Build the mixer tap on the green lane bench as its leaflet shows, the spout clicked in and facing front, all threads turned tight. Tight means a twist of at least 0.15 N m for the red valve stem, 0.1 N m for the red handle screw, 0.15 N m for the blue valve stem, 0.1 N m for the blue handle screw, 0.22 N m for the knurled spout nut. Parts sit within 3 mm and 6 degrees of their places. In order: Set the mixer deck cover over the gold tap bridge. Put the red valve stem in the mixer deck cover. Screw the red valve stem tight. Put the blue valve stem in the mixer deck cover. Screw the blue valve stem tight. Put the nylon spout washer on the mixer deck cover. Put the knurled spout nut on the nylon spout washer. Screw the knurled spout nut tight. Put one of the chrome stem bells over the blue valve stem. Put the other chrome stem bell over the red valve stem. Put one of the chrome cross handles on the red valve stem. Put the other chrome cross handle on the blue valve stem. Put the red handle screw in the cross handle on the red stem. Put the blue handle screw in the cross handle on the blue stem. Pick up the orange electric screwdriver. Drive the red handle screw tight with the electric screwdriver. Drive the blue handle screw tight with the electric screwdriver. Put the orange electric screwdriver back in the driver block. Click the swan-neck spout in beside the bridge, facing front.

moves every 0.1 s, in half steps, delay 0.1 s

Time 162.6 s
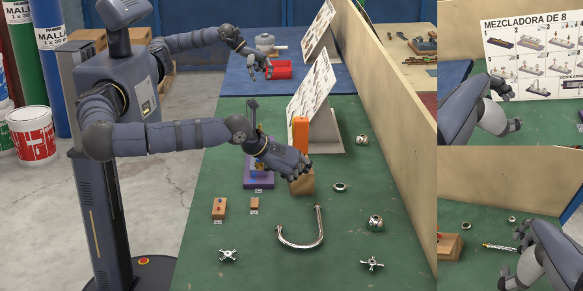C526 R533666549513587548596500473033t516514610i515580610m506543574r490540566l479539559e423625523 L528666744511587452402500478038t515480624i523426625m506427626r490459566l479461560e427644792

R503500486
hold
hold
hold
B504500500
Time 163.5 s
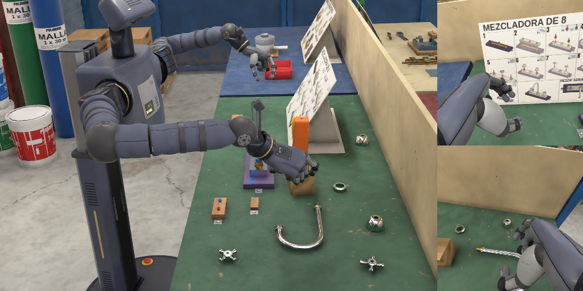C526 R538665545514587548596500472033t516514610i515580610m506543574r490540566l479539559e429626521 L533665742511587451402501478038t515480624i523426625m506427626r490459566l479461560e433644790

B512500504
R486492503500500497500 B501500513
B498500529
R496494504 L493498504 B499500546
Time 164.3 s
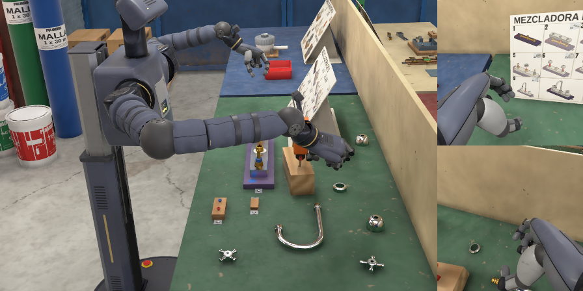C526 R564667568505587550599500489033t516514610i515580610m506543574r490540566l479539559e459626525 L525666761519587454408500462038t515479624i523426625m506427626r490459566l479461560e415644791

B500500544
R500502497 B500500528
L504500496
R500502494 L504500496
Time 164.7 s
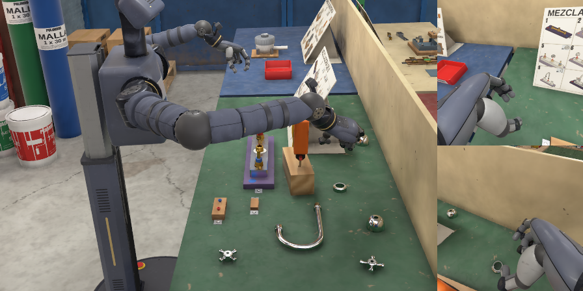C526 R574666591499587550600500503033t516514610i515580610m506543574r490540566l479539559e477626533 L508666776525587457414500449038t515479624i523426625m506427626r490459566l479461560e397644790

hold
hold
hold
hold
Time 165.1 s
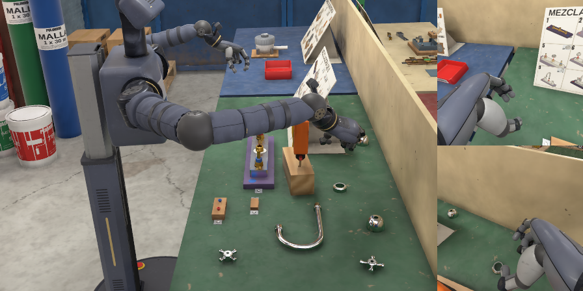C526 R574666590499587550600500503033t516514610i515580610m506543574r490540566l479539559e477626533 L509666776525587457414500449038t515479624i523426625m506427626r490459566l479461560e397644791

Rt500499502i500502503m500500502
Rt501494508i501508510m499502516
Rt502486513i503518514m498514537
Rt499479511i506521510m499545547
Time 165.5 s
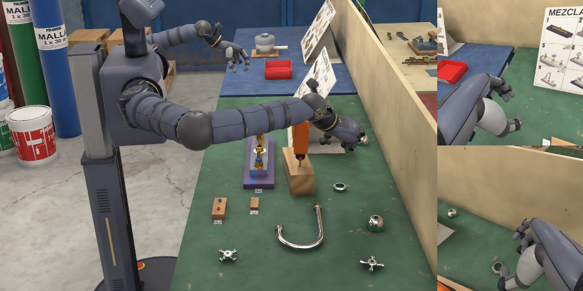C526 R574666590499587550600500503037t516512613i515584615m506543578r490540566l479539559e477626533 L509666776525587457414500449038t515479624i523426625m506427626r490459566l479461560e397644791

Rt499482505i506514503m501559533
Rt499489501i506505500m502541515
Rt499495500i503501500m502524501
hold
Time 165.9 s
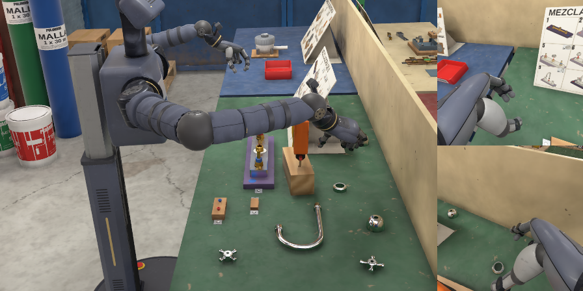C526 R574666590499587550600500503095t516490623i522603625m506597626r490540566l479539559e477626533 L509666776525587457414500449038t515479624i523426625m506427626r490459566l479461560e397644791

hold
R501506501497494500500t500503501i500498501m500500499
R504514504493484499500t500511501i500489501m500490500
R507524507487470496500t500515501i500488501m500489500
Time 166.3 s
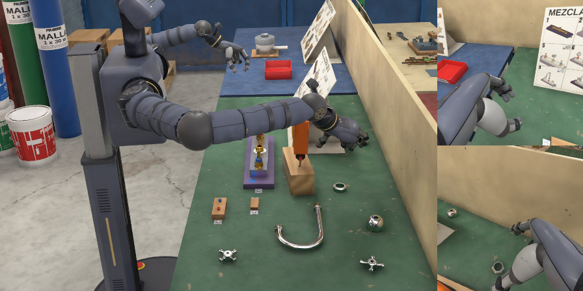C526 R574667590498587549600500505096t515489623i523605625m507605625r490540566l479539559e477626533 L509666776525587457414500449038t515479624i523426625m506427626r490459566l479461560e397644791

R510534510483458495500t500513500i500489500m500488500
R511542511479448490500t500510500i500490500m500488500
R513544513476440488500i500489500m500488500
R513544513476438485500t500504500i500501500m499500500
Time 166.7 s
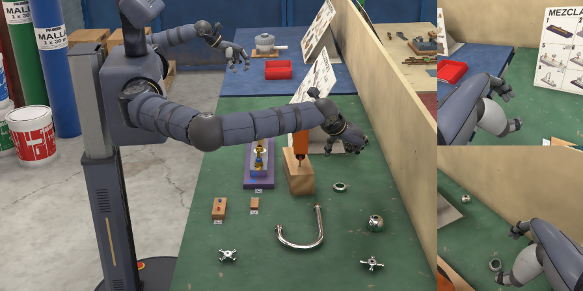C526 R576674591489593536594498534071t515505624i523590626m507591625r490540566l479539559e484630538 L509666776525587457414500449038t515479624i523426625m506427626r490459566l479461560e397644791

R510544513477436483500t500507500i500501500m500501500r500500499l500500499e543518542
R507548513477436481500t500502500i500497500m500497500r500500501l500500501e542518540
R510550513479438479500t500502500i500497500m500495500l500500501e535522542
R509552511483444480500i500497500m500495500l500500501e529524536
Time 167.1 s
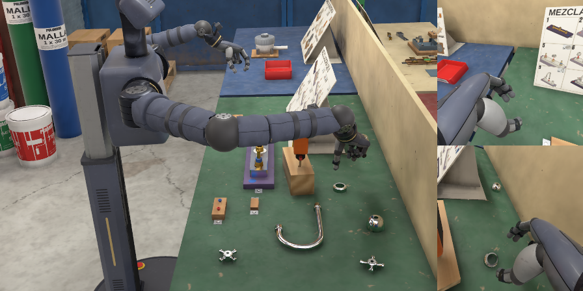C526 R578684593489598514568498573060t515512625i523586626m506587626r490540565l479539559e493634547 L509666776525587457414500449038t515479624i523426625m506427626r490459566l479461560e397644791

R506548508488452483500t500502500i500501500m500499500
R506538506493466487500t500504500i500499500m500499500r500500498l500500498
R503526503494480492500t500500499i500501500m500499500r500500499l500500499
R501512501496490496500t500503500i500498500m500497500r500500498l500500498
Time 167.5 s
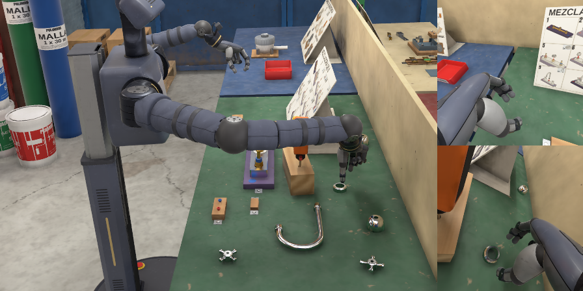C526 R580694595498600502538499592056t515513625i523584626m506583626r490540566l479539560e499639553 L509666776525587457414500449038t515479624i523426625m506427626r490459566l479461560e397644791

Rt500498500m500499500r500500501l500500501
hold
hold
R496506501
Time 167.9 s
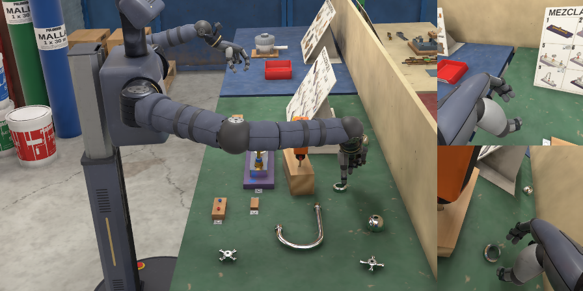C526 R581696595500600500534500594054t515513624i523582626m506581626r490540566l479539560e499640554 L509666776525587457414500449038t515479624i523426625m506427626r490459566l479461560e397644791

R492514503
R487524504
R486532506
R486534506
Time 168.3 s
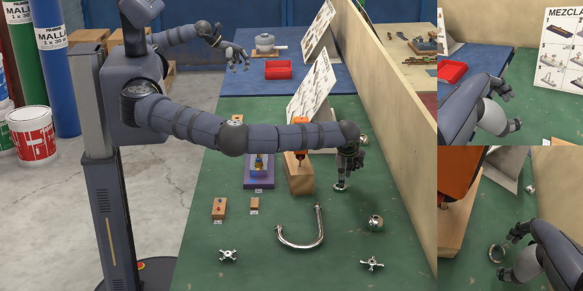C526 R579699596500600500534500594055t515512624i523582626m506581626r490540566l479539560e498641553 L509666776525587457414500449038t515479624i523426625m506427626r490459566l479461560e397644791

R490530504
R494522503
R497514503
hold
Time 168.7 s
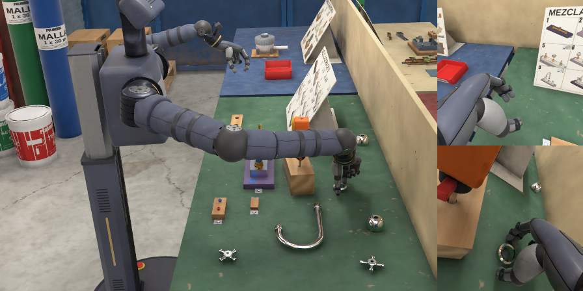C526 R577705597500600500534500594055t515512624i523582626m506581626r490540566l479539560e497644552 L509666776525587457414500449038t515479624i523426625m506427626r490459566l479461560e397644791

hold
Rm500501500
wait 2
R500500497
R499500496t500504500i500497500m500495500
Rt500505500i500496500
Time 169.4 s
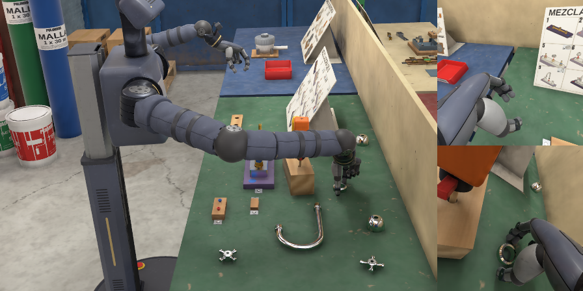C526 R577705597500600500534500594055t515512624i523582626m506582626r490540566l479539560e497645552 L509666776525587457414500449038t515479624i523426625m506427626r490459566l479461560e397644791

Ri500495500m500495500
Rt500504500i500495500m500495500
Rt500504500i500494500m500495500
Rt500504500i500494500m500495500
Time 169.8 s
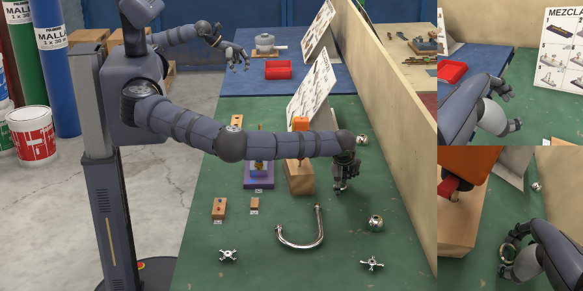C526 R577705596500600500534500594043t515518624i523576626m506575626r490540566l479539560e497645552 L509666776525587457414500449038t515479624i523426625m506427626r490459566l479461560e397644791

Rt500504500i500493500m500494500
Rt500504500i500493500m500494500
Rt500499500i500493500m500499500
Rt500504499i500497499m500498499
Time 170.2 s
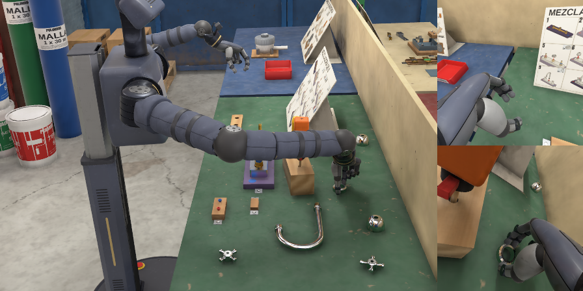C526 R577705596500600500534500594035t515520625i523569626m506570626r490540566l479539560e497645552 L509666776525587457414500449038t515479624i523426625m506427626r490459566l479461560e397644791

Rt501513498i500495498m500495498r500500498l500500498
Rt502521496i499492498m500491497r500500497l501500497
Rt501516497i499493498m500493498
R500494500i499492498m500492498r500500497l501501497
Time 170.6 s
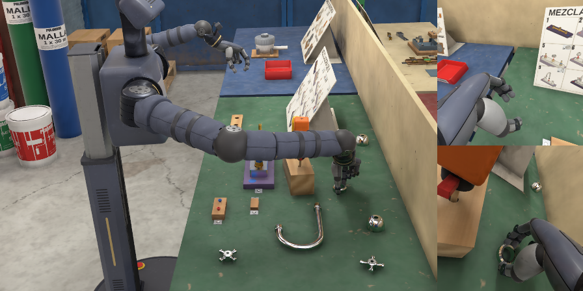C526 R577705596500600500534500594033t515521625i524568626m506570625r491540564l479539558e497645552 L509666776525587457414500449038t515479624i523426625m506427626r490459566l479461560e397644791

R500486500r500500497
R500474500t501515496m500492497l500500498
R500466500t501516496i499492498r500500497l500500498e499478496
R500470500t501517496i499491498m499491497l500500498
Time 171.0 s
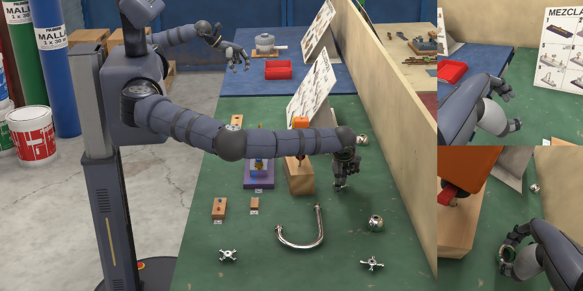C526 R577702596500600500534500594033t515521624i524568626m506569625r491540561l479540555e497644551 L509666776525587457414500449038t515479624i523426625m506427626r490459566l479461560e397644791

R500478500t502520496i498490498r499500497l500501498
R500490500t502521495m500490497r499501498l500501498
Ri498489497
Rr500501499l500501498
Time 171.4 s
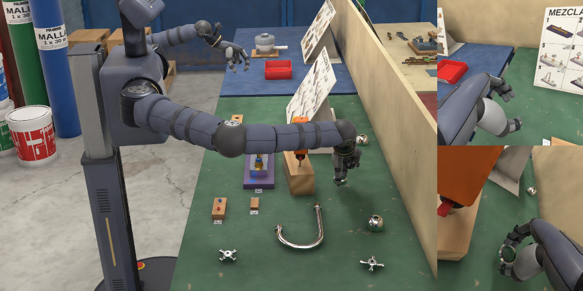C526 R577698596500600500534500594032t515522624i524568626m506569625r490540558l478541552e497641551 L509666776525587457414500449038t515479624i523426625m506427626r490459566l479461560e397644791

hold
R499496501r500501499
R497484503501498499500
R496464504501496499500
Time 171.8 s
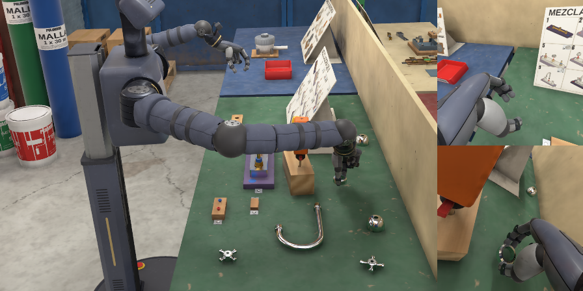C526 R577698597500600500534500594032t515522624i524568626m507569625r490541557l478542551e497641551 L509666776525587457414500449038t515479624i523426625m506427626r490459566l479461560e397644791

R492434509500492500500r500502499
R487404513500486500500
R486382517500482500500e506444508
R483370520500482500500
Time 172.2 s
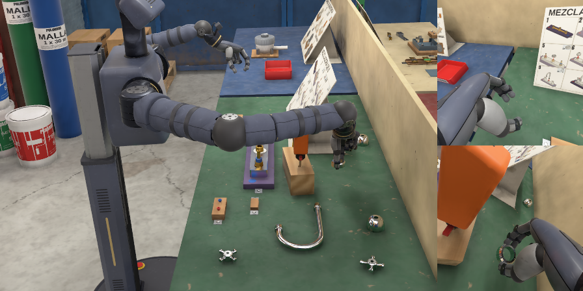C526 R575682599501600500527499596032t515522624i524568626m507569625r490543556l478542551e496636550 L509666776525587457414500449038t515479624i523426625m506427626r490459566l479461560e397644791

R483364520499482501500
R479370521500480503500
R468386533501476501500e507448524
R453408546500472500500
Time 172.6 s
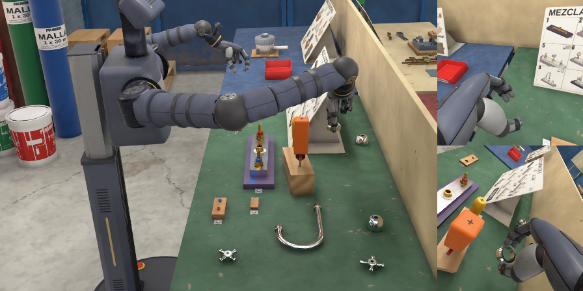C526 R570654603500600500512500599032t515522624i524568626m507569625r490543556l478542551e498624554 L509666776525587457414500449038t515479624i523426625m506427626r490459566l479461560e397644791

R432436562500468500500
R415464576500464500500
R404488585499460501500e497492500
R399502586500456503500e501498504
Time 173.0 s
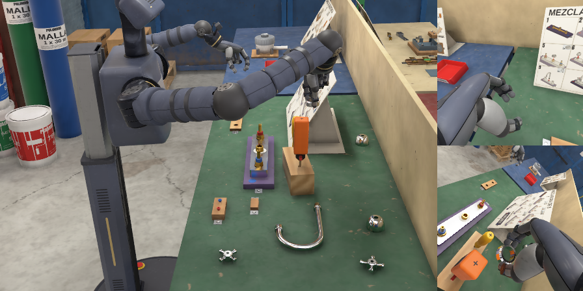C526 R555642618501600500487500599032t515522624i524568626m507569625r490543556l478542551e498617555 L509666776525587457414500449038t515479624i523426625m506427626r490459566l479461560e397644791

R398516585501454501500e507508507
R401528579501456501500e511512511
R415546568501464501500e511518511
R431564553501472501500e511528508
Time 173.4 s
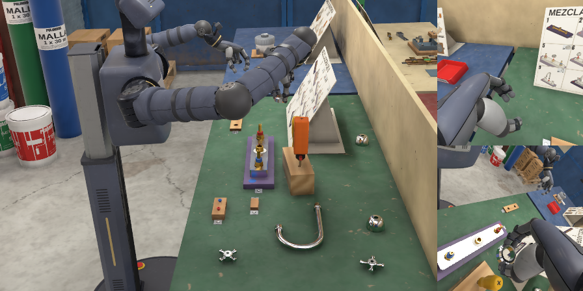C526 R534646635501600500456501590032t515522624i524568626m507569625r490543556l478542551e499618557 L509666776525587457414500449038t515479624i523426625m506427626r490459566l479461560e397644791

R451584539501484501500e508540500
R466598526501494501500e506542497
R475606517501498501500e503548494
R476606516e503546497
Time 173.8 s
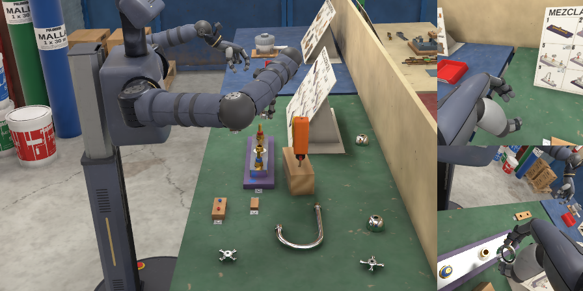C526 R524664643500600500447500585032t515522624i524568626m507569625r490543556l478542551e501625558 L509666776525587457414500449038t515479624i523426625m506427626r490459566l479461560e397644791

R479598516e500540494
R482584513
R486560509
R492538506
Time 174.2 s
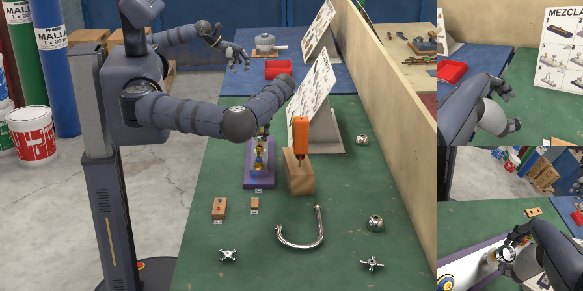C526 R520684646500600500447500585032t515522624i524568626m507569625r490543556l478542551e501634557 L509666776525587457414500449038t515479624i523426625m506427626r490459566l479461560e397644791

R496516501
R499504501
hold
hold
R500500500
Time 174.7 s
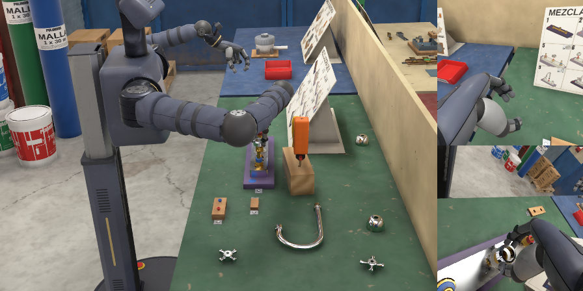C526 R519688647500600500447500585032t515522624i524568626m507569625r490543556l478542551e501637557 L509666776525587457414500449038t515479624i523426625m506427626r490459566l479461560e397644791

R500502500
R500506500
R500508500
R499506499
R499506499
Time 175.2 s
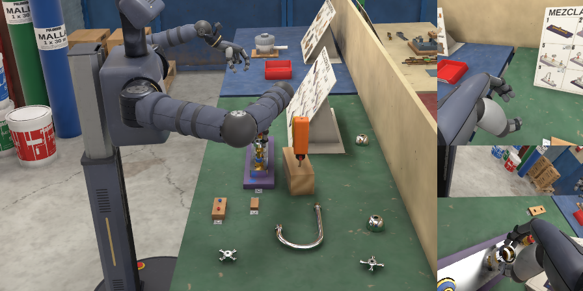C526 R520689647500600500447500585032t515522624i524568626m507569625r490543556l478542551e502637557 L509666776525587457414500449038t515479624i523426625m506427626r490459566l479461560e397644791

R500508500
R500508500
hold
hold
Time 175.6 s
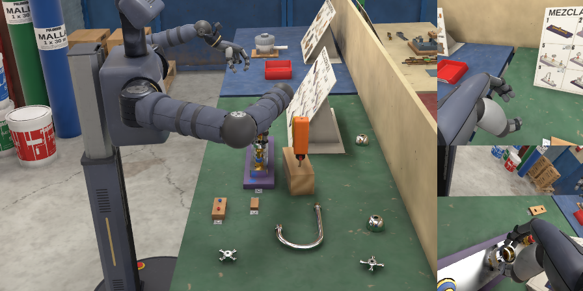C526 R519690647500600500447500585032t515522624i524568626m507569625r490543556l478542551e502638557 L509666776525587457414500449038t515479624i523426625m506427626r490459566l479461560e397644791

R501502499
R501500499
hold
R503502500
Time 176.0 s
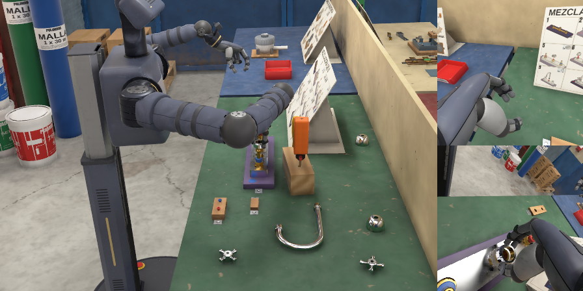C526 R519689647500600500447500585032t516522624i524568626m507569625r490543556l478542551e502638557 L509666776525587457414500449038t515479624i523426625m506427626r490459566l479461560e397644791

hold
R501502501
R499502501
hold
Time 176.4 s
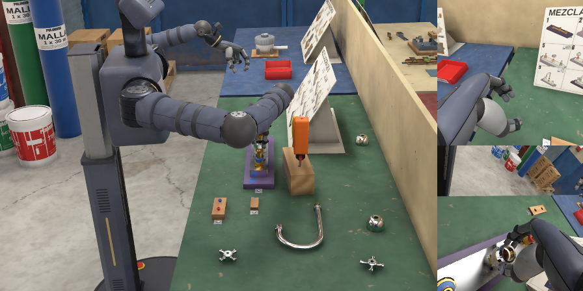C526 R520690647500600500447500585032t516522624i524568626m507569625r490543556l478542551e502638558 L509666776525587457414500449038t515479624i523426625m506427626r490459566l479461560e397644791

hold
R497502500
hold
R496502499
R497502497
hold
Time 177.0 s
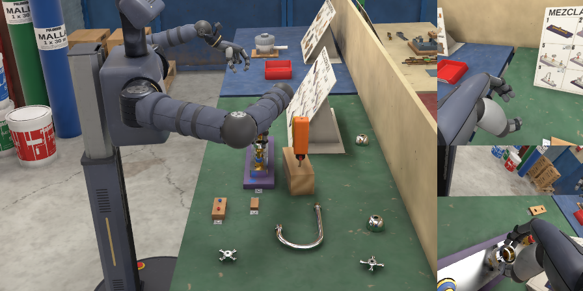C526 R519689647500600500447500585032t515521624i524568626m507569625r490543556l478542551e501638557 L509666776525587457414500449038t515479624i523426625m506427626r490459566l479461560e397644791

R500502497
hold
R501502499
hold
R503502500
hold
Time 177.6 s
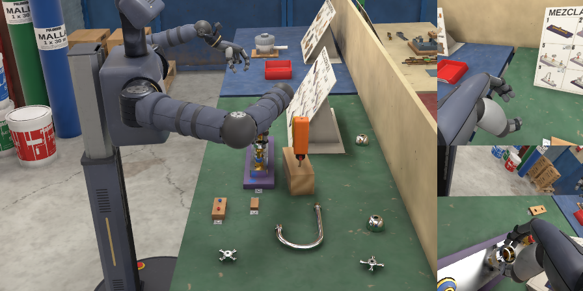C526 R519689647500600500447500585032t515522624i524568626m507569626r490543556l478542551e501638557 L509666776525587457414500449038t515479624i523426625m506427626r490459566l479461560e397644791

R500502500
hold
hold
R499504499
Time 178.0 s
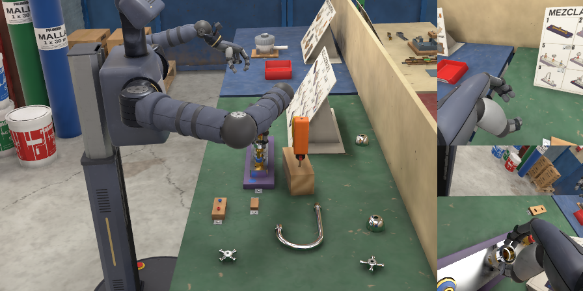C526 R520690647500600500447500585032t515522624i524568626m507569626r490543556l478542551e502638557 L509666776525587457414500449038t515479624i523426625m506427626r490459566l479461560e397644791

R499506499
hold
R500506500
hold
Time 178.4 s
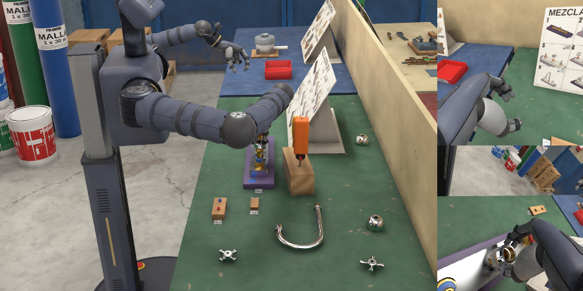C526 R519690647500600500447500585032t515522624i524568626m507569626r490543556l478542551e501638557 L509666776525587457414500449038t515479624i523426625m506427626r490459566l479461560e397644791

hold
R500502500
R500500500
R503502500
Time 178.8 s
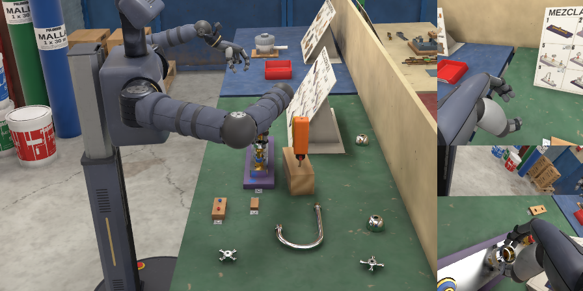C526 R520690647500600500447500585032t515522624i524568626m507569626r490543556l478542551e502638557 L509666776525587457414500449038t515479624i523426625m506427626r490459566l479461560e397644791

R504502499
R503502500
R500502503t503521494
R499502504
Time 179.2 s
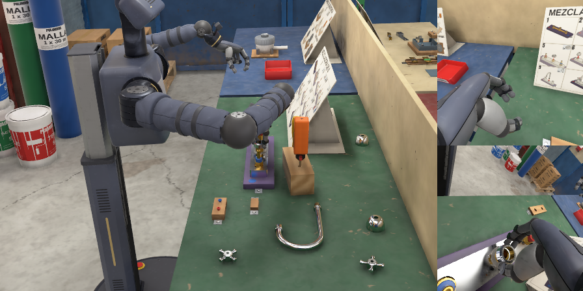C526 R520690647500600500447500585032t516522624i524568626m507569626r490543556l478542551e502638558 L509666776525587457414500449038t515479624i523426625m506427626r490459566l479461560e397644791

R497502503
R496502501
R493500502
R493500499e500492500
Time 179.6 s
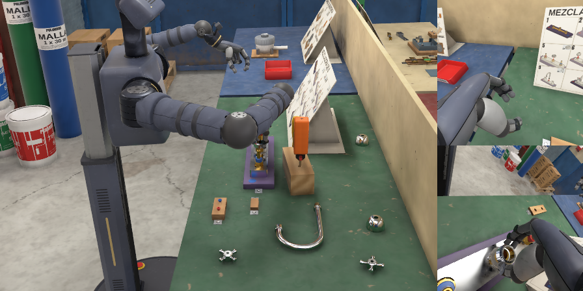C526 R520690647500600500447500585032t516521624i524567625m507569625r490543556l478542551e502638558 L509666776525587457414500449038t515479624i523426625m506427626r490459566l479461560e397644791

Rt502522495i499491498m499491497
R497502497
R499500496
R500500497
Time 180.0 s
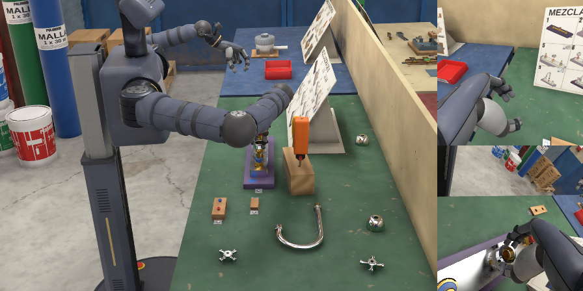C526 R519690647500600500447500585032t516521624i524568626m506568625r490543556l478542551e501637557 L509666776525587457414500449038t515479624i523426625m506427626r490459566l479461560e397644791

R503500497
hold
R503498500
R504498501
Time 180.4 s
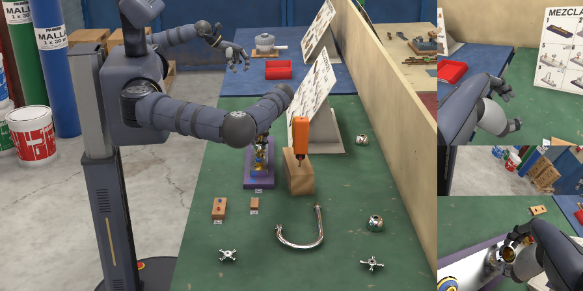C526 R519690646500600500447500585032t516522624i524568626m506569626r490543556l478542551e501637557 L509666776525587457414500449038t515479624i523426625m506427626r490459566l479461560e397644791

R503498503
R500500503
R497500503
hold
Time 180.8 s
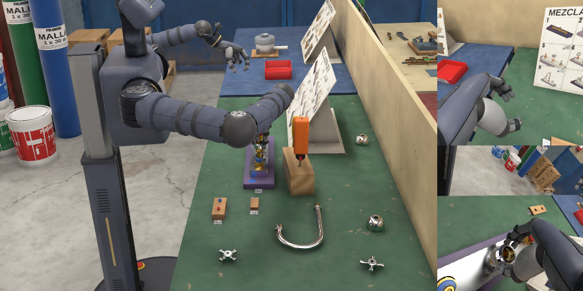C526 R520690647500600500447500585032t517522624i524568626m506569626r490543556l478542551e502637557 L509666776525587457414500449038t515479624i523426625m506427626r490459566l479461560e397644791

R497502500
Rt500521495i498489497m500490496
R500504500
hold
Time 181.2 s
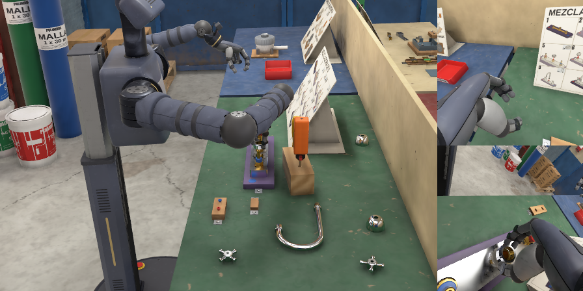C526 R519690647500600500447500585032t516521624i524568626m506569625r490543556l478542551e501637557 L509666776525587457414500449038t515479624i523426625m506427626r490459566l479461560e397644791

hold
hold
R500504500
R500508500
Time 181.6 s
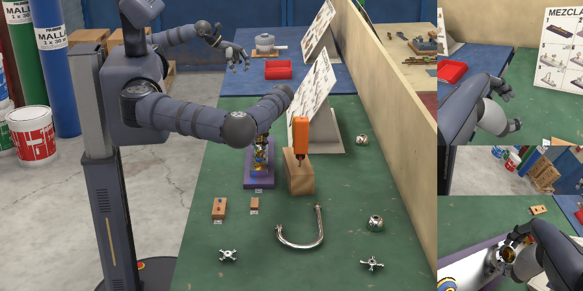C526 R520691647500600500447500585032t516521624i523568626m506569625r490543556l478542551e502638557 L509666776525587457414500449038t515479624i523426625m506427626r490459566l479461560e397644791

R500510500
R500508500
hold
hold
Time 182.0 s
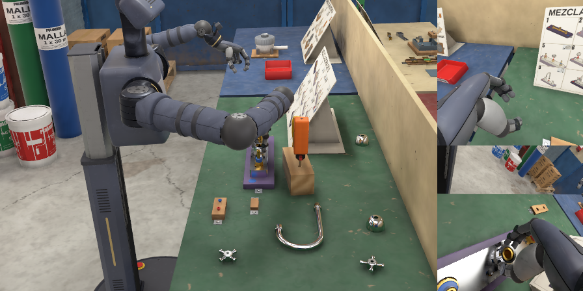C526 R519692647500600500447500585032t516521624i524568626m506568625r490543556l478542551e501639557 L509666776525587457414500449038t515479624i523426625m506427626r490459566l479461560e397644791

R500500503500524500500t500526493i499488496m500489496
R501500501500550500500t502538486i498481494m500483493l500500501
R501500501500572500500t503541484i497481493m500482493e473476459
R501502501500584500500t504542483i497480493m500481492e471458461
